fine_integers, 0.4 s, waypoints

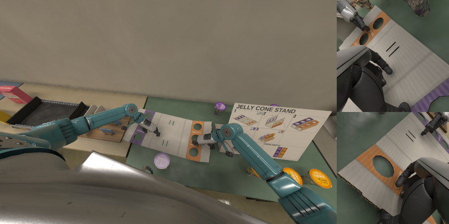R 390 -92 18, 1 -18 -98, -5 98 -18, 29, tips 16 16 107, 16 77 106, 6 44 74. L 370 228 11, 1 -1 -100, -5 100 -1, 41, tips 15 -8 118, 15 -85 119, 6 -43 74. Base. Head 19 53. Camera 108 24 666, 56 20 -80, 33 -94 0
39018,-9222,1835,-860,31208,-2886,2935,1617,1578,10713,1630,7671,10570,614,4355,7406,36989,22769,1086,-705,31265,-107,4136,1470,-787,11785,1506,-8499,11864,617,-4347,7394,0,0,0,3385,9318

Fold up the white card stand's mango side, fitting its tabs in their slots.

39010,-9373,1935,-936,30480,-7163,2899,1526,1638,10605,1574,7788,10796,616,4356,7417,36827,22849,276,-669,31316,76,2680,1528,-1135,11717,1604,-8199,11964,615,-4346,7383,-1,2,0,3376,9320
